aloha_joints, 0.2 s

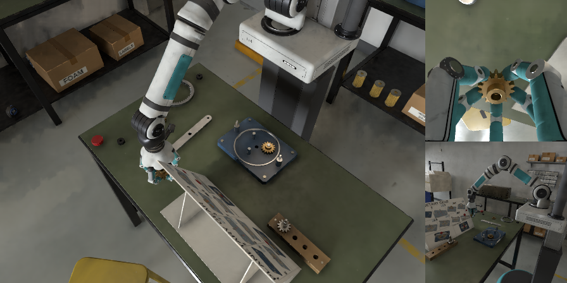R joints -6 53 83 0 44 -55, 676 63 927, 0 0 -100, 48 88 0, 38, tips 0 -27 144, 26 -9 144, 16 22 145, -16 22 145, -26 -8 145. Torso joints 795. Base. Camera 901 598 1839, -38 -45 -81, -74 67 -3
[-0.102, 0.927, 1.444, -0.004, 0.764, -0.961, 0.24, 0.000, -0.027, 0.144, 0.026, -0.009, 0.144, 0.016, 0.022, 0.145, -0.016, 0.022, 0.145, -0.026, -0.008, 0.145, 0.795, 0.000, 0.000, 0.000]

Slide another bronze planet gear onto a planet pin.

[-0.078, 0.811, 1.599, 0.000, 0.729, -1.035, 0.15, 0.000, 0.000, 0.128, -0.009, 0.003, 0.120, -0.007, -0.009, 0.118, 0.007, -0.009, 0.118, 0.011, 0.004, 0.118, 0.795, 0.000, 0.000, 0.000]
